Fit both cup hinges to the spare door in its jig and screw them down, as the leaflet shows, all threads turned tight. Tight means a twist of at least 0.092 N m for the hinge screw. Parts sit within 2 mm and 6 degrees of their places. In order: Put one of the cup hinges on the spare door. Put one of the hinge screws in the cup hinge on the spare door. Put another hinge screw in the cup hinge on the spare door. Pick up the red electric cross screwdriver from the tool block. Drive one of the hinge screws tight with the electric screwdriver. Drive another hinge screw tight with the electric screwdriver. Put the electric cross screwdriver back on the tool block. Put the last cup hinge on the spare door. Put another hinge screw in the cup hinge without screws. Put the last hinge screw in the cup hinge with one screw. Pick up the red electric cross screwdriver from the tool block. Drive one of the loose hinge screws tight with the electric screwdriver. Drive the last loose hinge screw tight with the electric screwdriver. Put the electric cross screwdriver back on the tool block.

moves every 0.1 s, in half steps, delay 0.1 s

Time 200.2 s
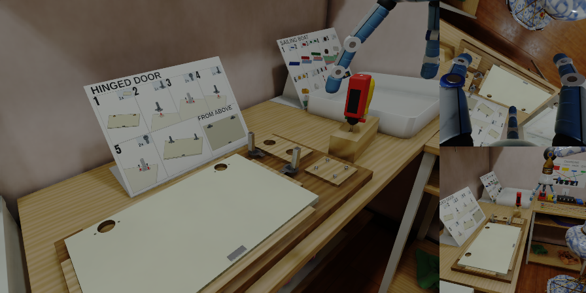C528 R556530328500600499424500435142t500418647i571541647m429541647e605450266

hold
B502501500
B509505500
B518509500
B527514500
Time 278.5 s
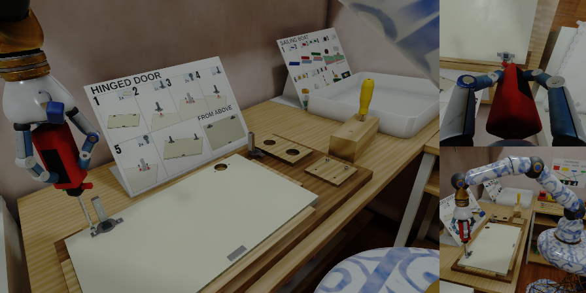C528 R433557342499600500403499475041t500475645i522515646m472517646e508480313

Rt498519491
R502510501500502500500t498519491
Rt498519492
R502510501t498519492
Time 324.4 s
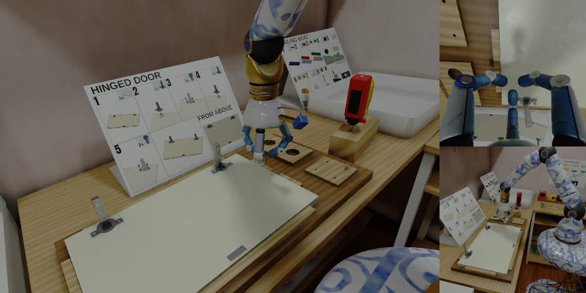C528 R523584382499600500402499480020t500482633i516509632m484509632e548466326

R605474508499508497500
R605474508498508499500
R607474509500506500500
R607476509501506498500
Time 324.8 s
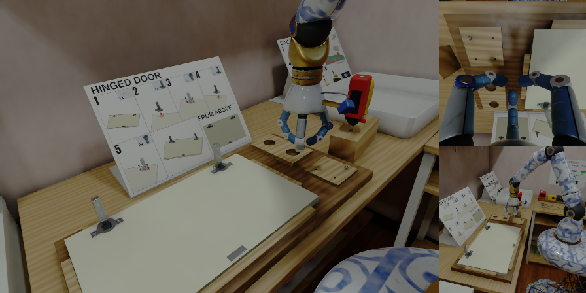C528 R545579384500600500401500485020t500482633i516509632m484509632e558463323

R603480507499508497500
R582512506498508499500
R557550505500508500500
R529580505501506498500
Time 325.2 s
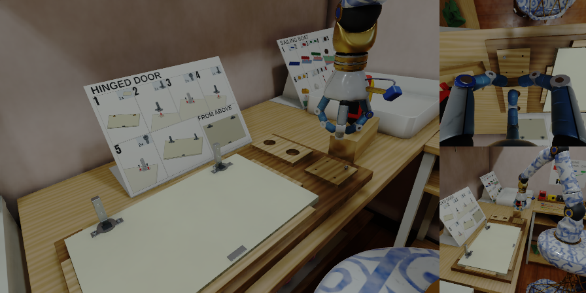C528 R565576386500600500400500490020t500482633i516509632m484509632e565462323

R510586503501506498500
R503576499
R505558498
R508538497
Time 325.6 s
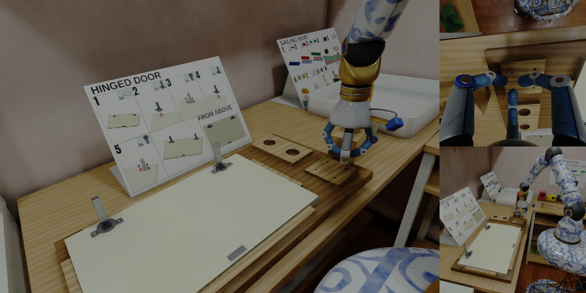C528 R569593386500600499400500494020t500482633i516509632m484509632e567469332

R505522498
hold
R500502500
hold
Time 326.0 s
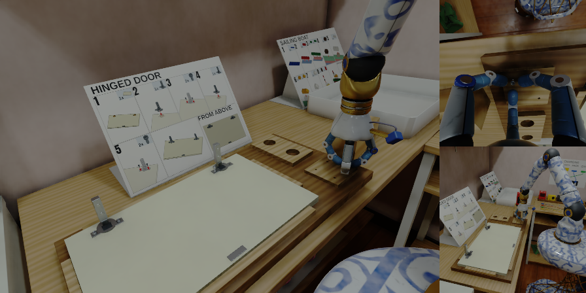C528 R571599386500600500400500494020t500482633i516509632m484509632e568472335

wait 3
R500500500
hold
hold
R500502500
R501506498
R501506498
R501504498
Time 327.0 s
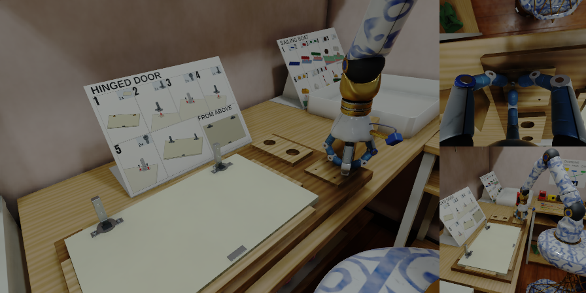C528 R571599386500600500400500494020t500482633i516509632m484509632e568472336

R498502499
hold
Rt500505500i496497500m504498500
R500502500
Rt500505500m504498500
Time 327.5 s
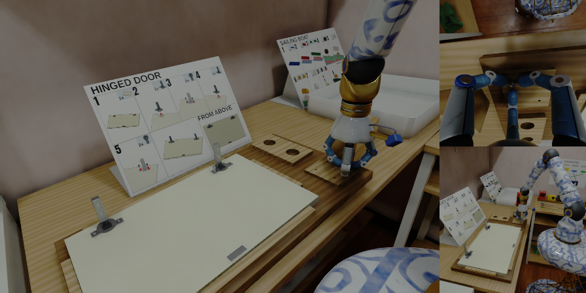C528 R570600386500600500400500494019t500483633i515509632m485509632e568473336

Rt500504500i496498500m504497500
R500500500t500504500i496498500m504498500
Rt500504500m504498500
Rt500499500i501500500m502499500
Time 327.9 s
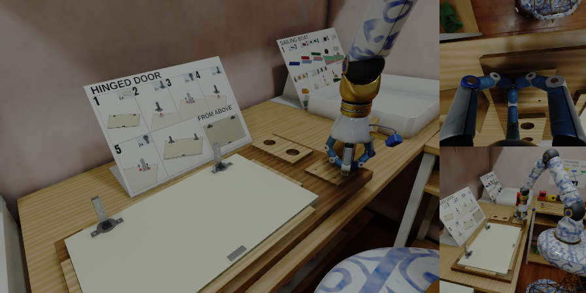C528 R571600386500600500400500494006t500489632i510506632m490506632e568473336

Rt500501499i498499499m502499499
Ri498499498m501499498
hold
Rm501499499
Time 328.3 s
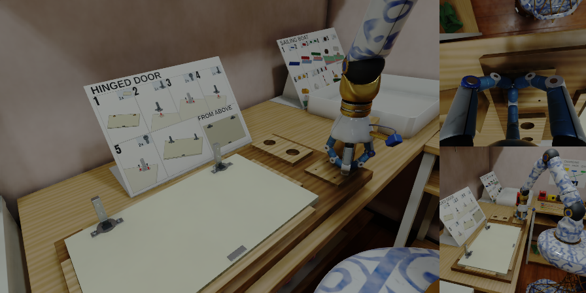C528 R570600386500600500400500494006t500489632i510506632m491506632e568473336

Ri498499499
hold
R500496500m502499499
R500488500
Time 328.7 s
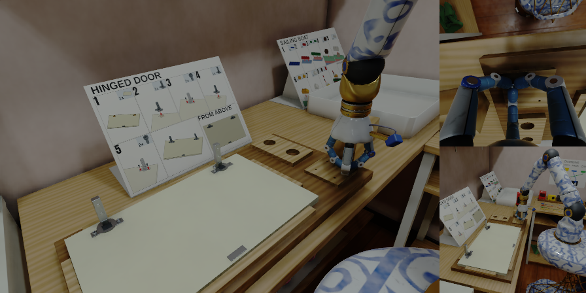C528 R571600386500600500400500494006t500489632i509506632m490506632e568473336

R500476500
R500462500
R500446500
R500426500
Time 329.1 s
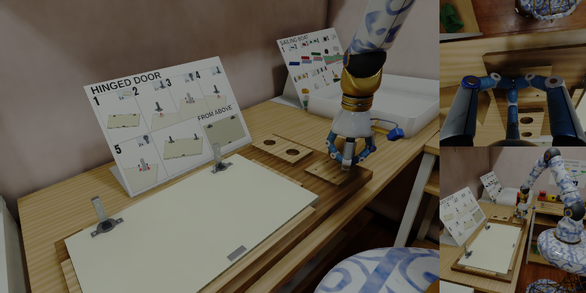C528 R571595386500600500400500494006t500489632i509506632m490506632e568470333

R493416501
R475416506
R450440512
R425480517
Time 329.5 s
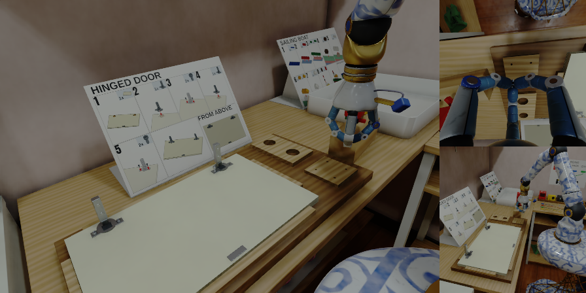C528 R568579386500600500400500494006t500489632i509506632m490506632e566463324

R410512521
R403526522
R402526520
R402526520
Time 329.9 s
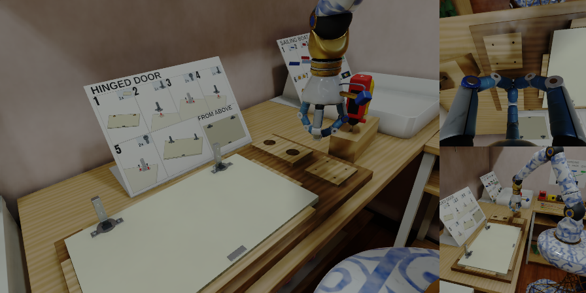C528 R551578390501600500400501494006t500489632i509506632m490506632e559465327

R404526521
R404526521
R404526521
R402526520
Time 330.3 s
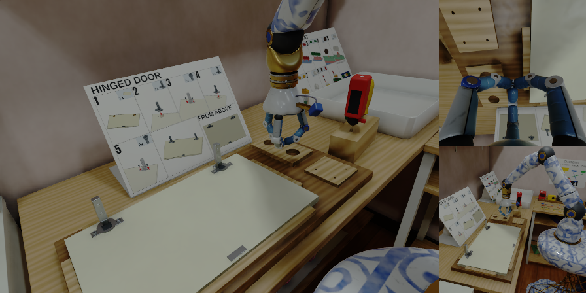C528 R531584393501600499400501494006t500489632i509506632m490506632e550471333

R405524517
R410518512
R421514509i499498499
R436512505
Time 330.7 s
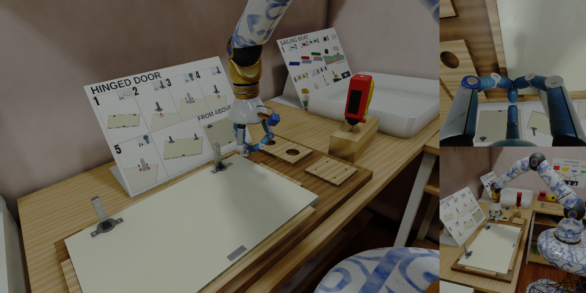C528 R511589397501600499400501494006t500489632i509506632m490506632e540479337

R454508503
R472504502
R488502501
R495500502
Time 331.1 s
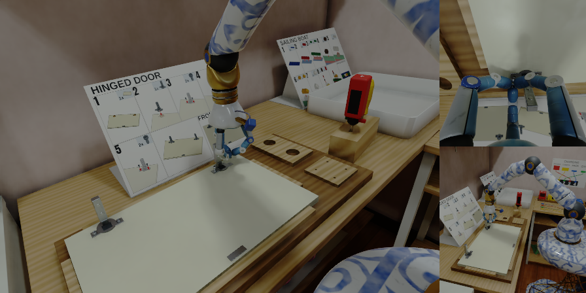C528 R500591397501600500400501494006t500489632i510505632m491506632e534483339

hold
hold
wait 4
R500502500
R501506498
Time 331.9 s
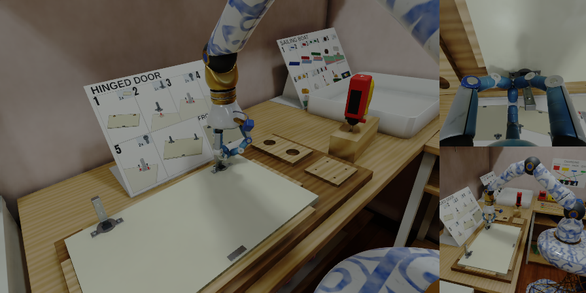C528 R500591397500600500400500494006t500489632i510505632m491506632e534483339

R501510498
R500510500
R500510500
R500512500
